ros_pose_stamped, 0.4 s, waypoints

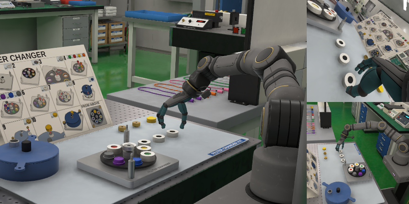R 555 -271 48, 1 0 -100, 82 58 0, 45, tips 13 10 104, 20 68 105, 5 68 105. Base. Camera -357 995 537, 60 -76 -26, -78 -63 4
pose: {position: {x: 0.5549, y: -0.2710, z: 0.0484}, orientation: {x: 0.459, y: 0.889, z: 0.000, w: 0.003}}
gripper: {position: 0.0455}
thumb: {thumb_x: 0.0130, thumb_y: 0.0101, thumb_z: 0.1042}
index: {index_x: 0.0199, index_y: 0.0683, index_z: 0.1055}
middle: {middle_x: 0.0050, middle_y: 0.0680, middle_z: 0.1047}
base: {forward: 0.0000, left: 0.0000, turn_left: 0.000}

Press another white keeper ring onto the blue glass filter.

pose: {position: {x: 0.5545, y: -0.2713, z: 0.0313}, orientation: {x: 0.459, y: 0.889, z: 0.000, w: 0.004}}
gripper: {position: 0.0330}
thumb: {thumb_x: 0.0131, thumb_y: 0.0172, thumb_z: 0.1049}
index: {index_x: 0.0199, index_y: 0.0611, index_z: 0.1055}
middle: {middle_x: 0.0050, middle_y: 0.0616, middle_z: 0.1055}
base: {forward: 0.0001, left: 0.0001, turn_left: 0.000}
